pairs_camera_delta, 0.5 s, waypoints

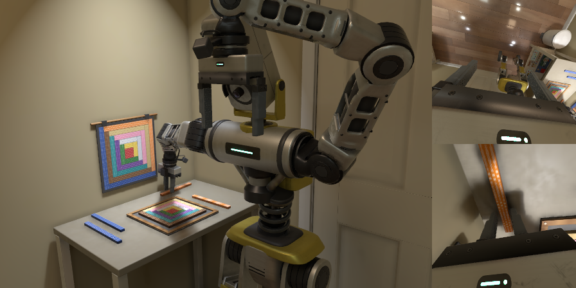R -224 214 1800, -5 96 29, 77 22 -60, 30. L 27 -34 669, 3 97 22, -72 -14 68, 110. Base. Camera 628, -3 -97 -22

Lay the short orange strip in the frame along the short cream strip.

R: position x=+0 y=+2 z=+0 rotation rx=+0.1 ry=-0.1 rz=+0.0 grip=-30 | L: position x=+0 y=+1 z=+1 | base forward=+0 left=+0 turn_left=+0.0
